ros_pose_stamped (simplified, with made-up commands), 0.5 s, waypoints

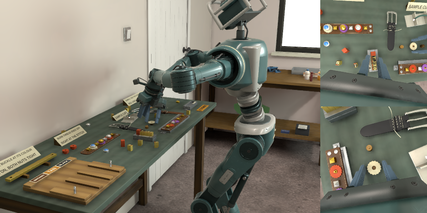R 452 72 24, 1 43 -90, 100 -3 -1, 48. L 399 289 124, 42 -11 -90, -25 -97 0, 23. Base. Camera -356 1813 632, 39 -88 -27, -92 -40 0
right_pose: {position: {x: 0.4521, y: 0.0720, z: 0.0236}, orientation: {x: -0.702, y: -0.677, z: -0.157, w: 0.157}}
right_gripper: {position: 0.0481}
left_pose: {position: {x: 0.3987, y: 0.2895, z: 0.1244}, orientation: {x: 0.968, y: -0.121, z: 0.220, w: 0.028}}
left_gripper: {position: 0.0225}
base: {forward: 0.0000, left: 0.0000, turn_left: 0.000}

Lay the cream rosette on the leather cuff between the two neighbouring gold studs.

right_pose: {position: {x: 0.4522, y: 0.0718, z: 0.0239}, orientation: {x: -0.702, y: -0.677, z: -0.157, w: 0.157}}
right_gripper: {position: 0.0371}
left_pose: {position: {x: 0.3986, y: 0.2896, z: 0.1246}, orientation: {x: 0.968, y: -0.121, z: 0.220, w: 0.028}}
